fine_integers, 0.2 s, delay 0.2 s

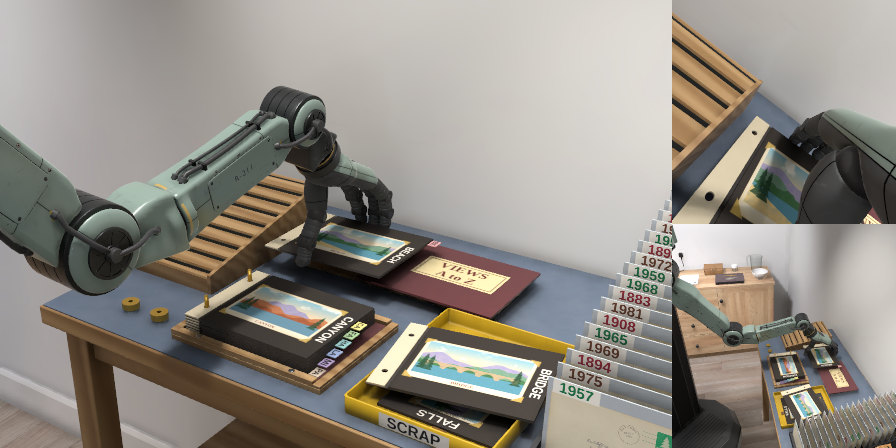R 605 491 47, 0 1 -100, 69 72 1, 115, tips 19 -27 139, 27 137 143, 5 137 144, -16 137 139. Base. Camera 394 -822 666, 14 90 -41, 99 -17 -2
60468,49086,4653,11701,29155,115,11520,1920,-2719,13889,2738,13746,14257,515,13730,14365,-1579,13704,13886,0,0,0

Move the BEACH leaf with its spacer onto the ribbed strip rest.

61953,52435,2383,11705,29071,316,11520,1681,-2555,13910,2777,12712,14647,532,13160,14505,-1679,13303,14087,-12,0,5
